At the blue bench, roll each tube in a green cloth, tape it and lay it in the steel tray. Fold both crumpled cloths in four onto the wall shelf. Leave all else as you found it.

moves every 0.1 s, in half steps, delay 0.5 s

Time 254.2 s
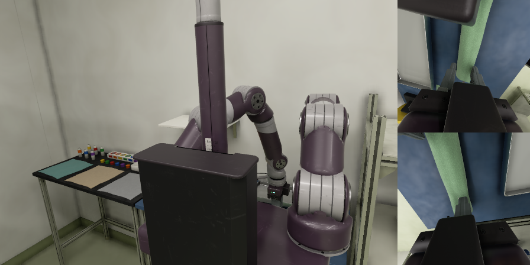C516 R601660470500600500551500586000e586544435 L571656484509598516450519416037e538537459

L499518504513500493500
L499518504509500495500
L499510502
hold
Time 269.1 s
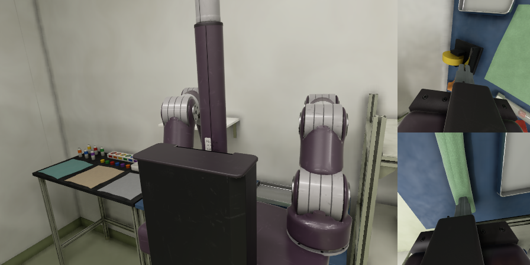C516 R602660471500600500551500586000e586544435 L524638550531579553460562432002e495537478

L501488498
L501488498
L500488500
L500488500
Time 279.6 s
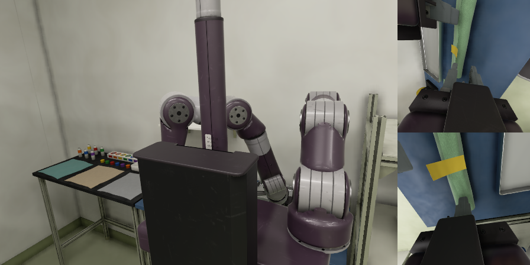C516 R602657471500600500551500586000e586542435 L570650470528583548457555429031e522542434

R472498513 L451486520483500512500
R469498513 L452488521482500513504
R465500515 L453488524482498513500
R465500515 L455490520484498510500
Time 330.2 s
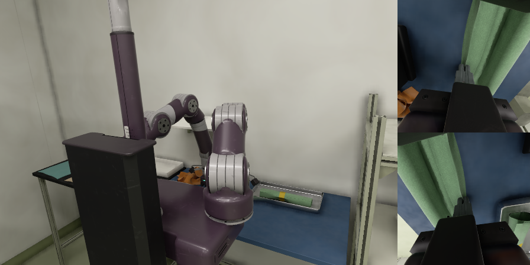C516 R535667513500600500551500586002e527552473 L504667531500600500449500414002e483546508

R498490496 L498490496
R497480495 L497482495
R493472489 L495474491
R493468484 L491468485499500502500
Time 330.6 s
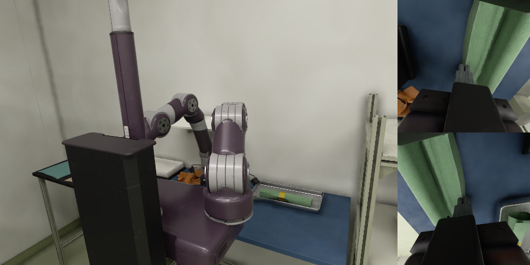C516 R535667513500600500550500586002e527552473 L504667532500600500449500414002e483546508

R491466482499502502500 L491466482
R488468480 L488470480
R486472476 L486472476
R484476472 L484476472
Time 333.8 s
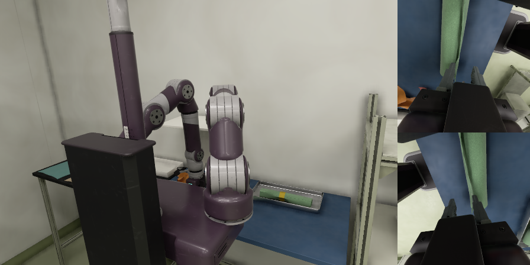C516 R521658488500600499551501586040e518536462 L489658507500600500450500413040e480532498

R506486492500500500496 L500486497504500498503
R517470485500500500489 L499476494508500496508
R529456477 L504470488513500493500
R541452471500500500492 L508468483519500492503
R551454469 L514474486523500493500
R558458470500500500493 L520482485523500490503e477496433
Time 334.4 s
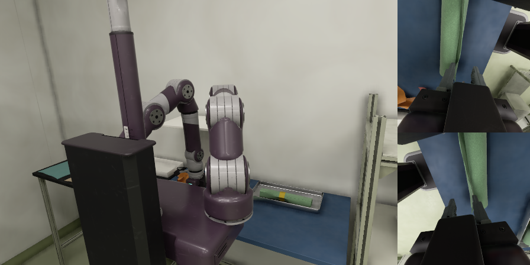C516 R521658488500600499551501586040e518536462 L489658507500600500450500413040e480532498

R565464473e532474467 L528488481520500488500e488500439
R565470473498500499496 L530488475521500486500e507500449
R558478482 L531490481517500488500e525500466
R546490488 L526498487511500493500
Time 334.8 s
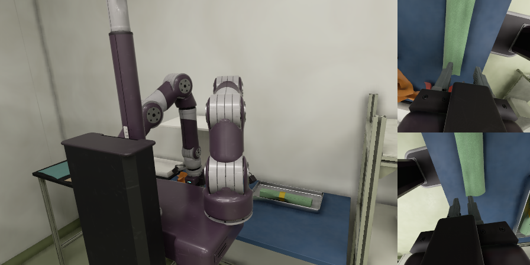C516 R528649483500600500551500586021e522529456 L491652505506599510450512414051e479526493

R525494494 L515498494505500497500
R508498496 Le451512468
Re498500499 L497498497e303580398
Le333572414
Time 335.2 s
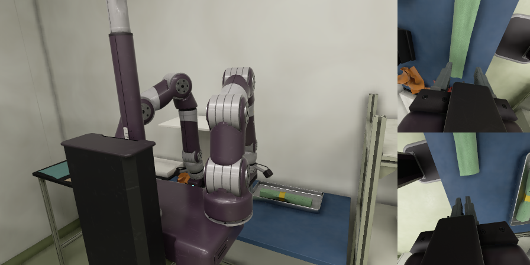C516 R542641478499600500551501586010e531522447 L498649501515595527452531418054e481525480

Le357566426
Le358570427
Le357568426
Le357568426
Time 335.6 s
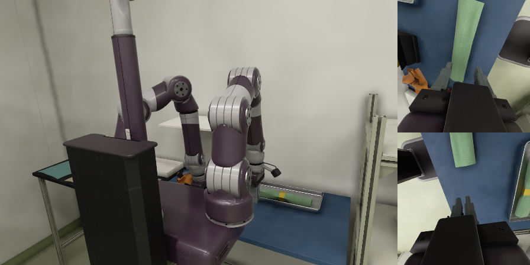C516 R546641477499600500551501586010e532522446 L500650501517594530453534419054e478526477

Le357568426
R496496499 Le357568426
R496498499 Le357568426
Le357568426
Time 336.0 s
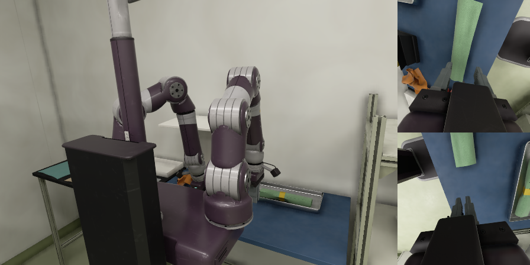C516 R546641477500600499551501586010e532522446 L500649500517594529453534419054e475527475

Le357568426
Le355568425
Le355568425
Le357568426
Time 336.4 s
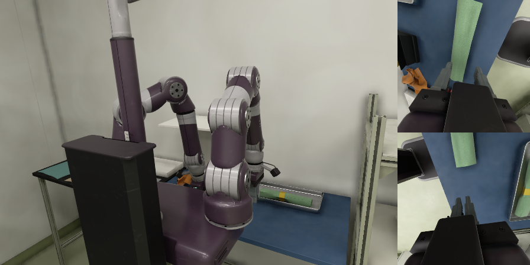C516 R546640477500600499551501586010e532522446 L500649500517594529453534419054e475527475

Le357568426
Le357568426
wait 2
R485500506505500497506 L484490513504500498500
R469504516509500495517 L469482532505500497492
R452508525513500493500 L456474552507500495500
R441514532516500490512 L449468564509500495494
R437516537517500488500 L450466568512500494500
R436518535519500489506 L457468566512500494496
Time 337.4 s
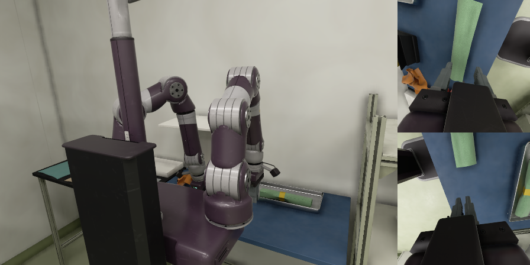C516 R546641477500600499551501586010e532522446 L500649500517594529453534419054e475527475

R431520537520500491500 L467472563512500494500
R427520539520500491506 L474474564512498494496
R425524542519500492500 L480474563511498496500
R425526542518500491506 L485476563511498496496
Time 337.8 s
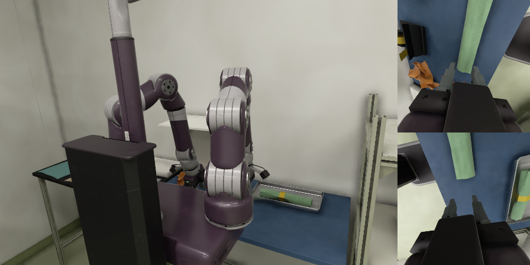C516 R537643482506600508551490586039e525523448 L492644510520592534454539421041e465524478

R434528537518500491500 L489480558511498496500
R449528531518500491500e468550495 L494482549509500495500e495502509
R470528525514498496500 L498484537508500496500
R486528517510498498500e487528516 L501490527507500498497
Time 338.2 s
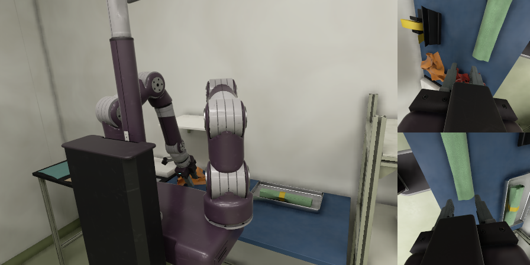C516 R520648492515596523549473583051e512534443 L484637526525587542456548424033e453522481

R498522512e495520516 L505492517504500498500
R504518508 L504494508
hold
L501498498
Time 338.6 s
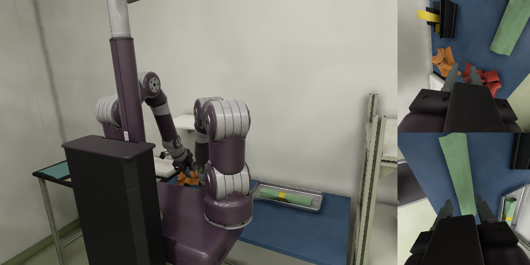C516 R508655499521592534547460579057e505545442 L482633538528584547458555428029e451523484

R500498500500500500500
hold
hold
hold
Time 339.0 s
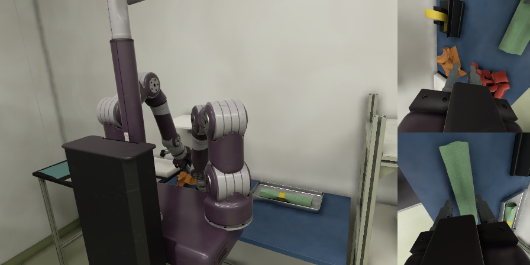C516 R507659502521591536546458578057e504548444 L483633541529582549458557429026e451523484

hold
R503498497
R504498498 L501498496
hold
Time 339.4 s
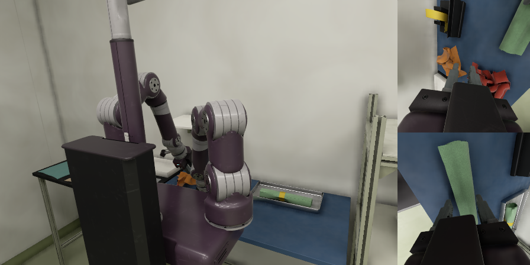C516 R507660502521591536546458578057e504549445 L483632541529582549458557429026e451523485

hold
hold
R500502500
R500508500
R503512503e497506513
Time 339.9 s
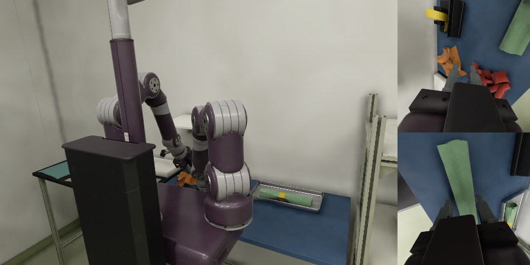C516 R508660502521591536546458578057e504549445 L483632541528582549458557429026e451523485

R505514504500500500489
R505514509
R508514509500500500495
R507508508
R503504505
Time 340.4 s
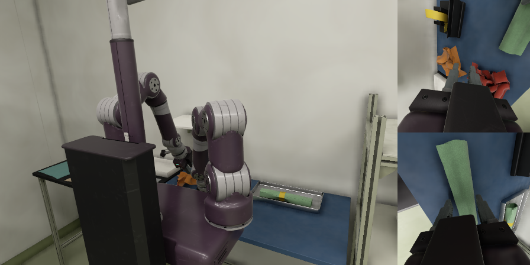C516 R508660503521591536546458578057e504549445 L483632541528582549458557429026e451523484

R502502501
R501500498
hold
hold
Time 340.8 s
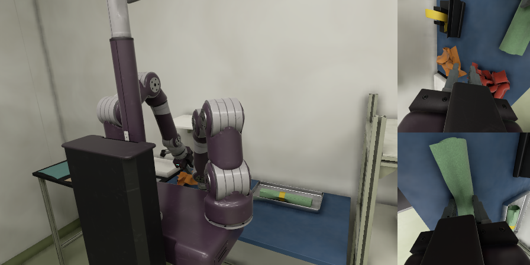C516 R509664505521591536546459578041e504552449 L483633541528582549458557429026e451523485

R500498497500500500495
hold
hold
hold
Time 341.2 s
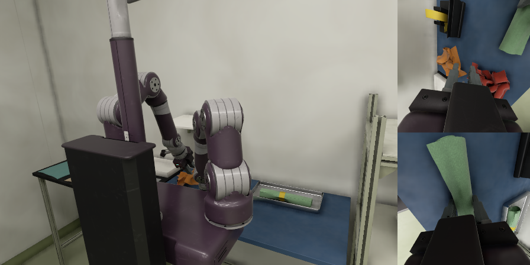C516 R510665506521591536546459578041e505553449 L483632541528582549458557429026e451523485

R501498498502500501495
hold
R500500497
hold
hold
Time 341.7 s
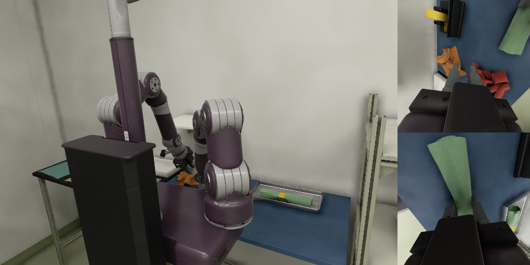C516 R510665505521591536546459578037e505553449 L483633541528582549458557429026e451523485

hold
R500498500496500502500 Le496504492
R502498501489500504500
R502498501482500509500
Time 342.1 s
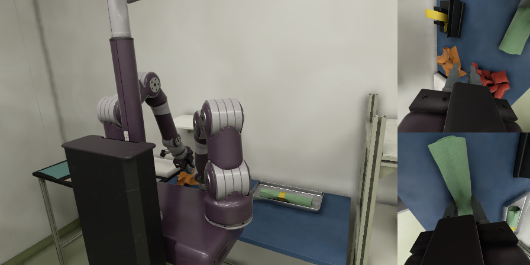C516 R510665506521591536546458578036e505553449 L483632541528582549458557429026e451523485

R503496503479500514500
R503496503477500515500
R503498503477500512500
R503498503477500512500
R503498503479500514500
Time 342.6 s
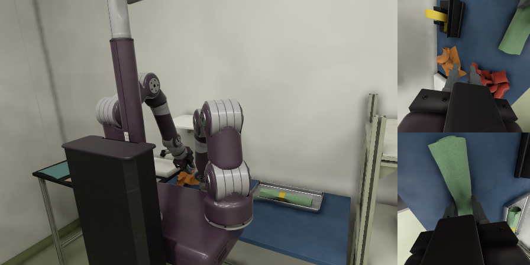C516 R510664506520592533547462580036e505551452 L483633541528582549458557429026e451523484

R502498501479500514500
R500498503479500514500
R499498504477500515500
R500498503477500515500
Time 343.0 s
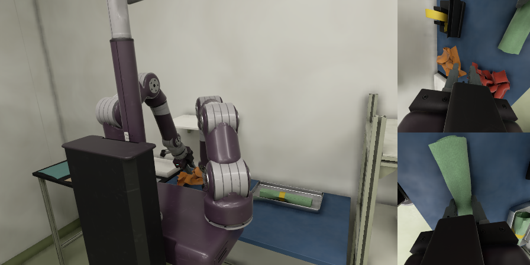C516 R510664506511598517550480584036e507544467 L483633541528582549458557429026e451523484

R500498503480500515500
R500498503480500515500
R502498501479500514500
R502498501479500514500
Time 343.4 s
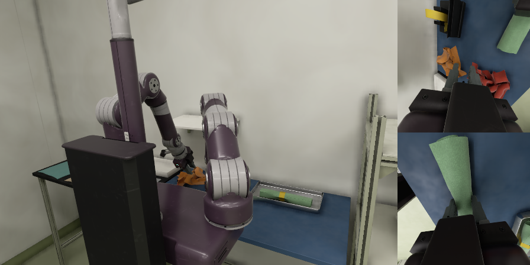C516 R511664507500600498551502586036e512545476 L483632541528582549458557429026e451523484

R503500500483500512500
R501500498488500508500
hold
R501498498
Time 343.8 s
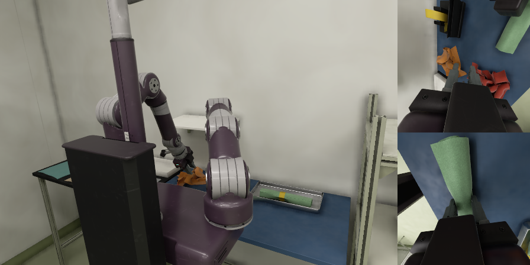C516 R511664508491598484550519584036e515550478 L483632541528582549458557429026e451523484

hold
hold
hold
hold
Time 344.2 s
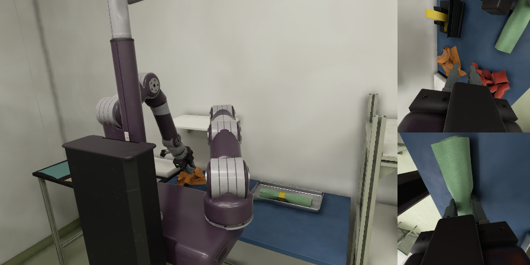C516 R511664508482594471548534581036e519556481 L483633541528582549458557429026e451523484

R500500497
hold
R501500498
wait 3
R500498500498500499510
R502498501498500499514
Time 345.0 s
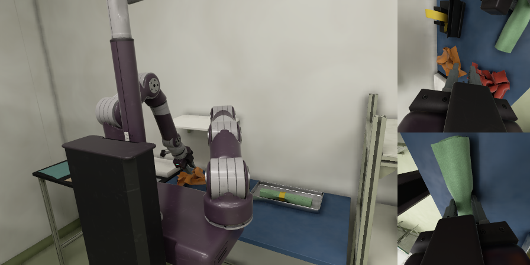C516 R511664508482594471548534581036e519556481 L483632541529582549458557429026e451523484

R502496501
R501494498502500501504
R501494498
R501494498
hold
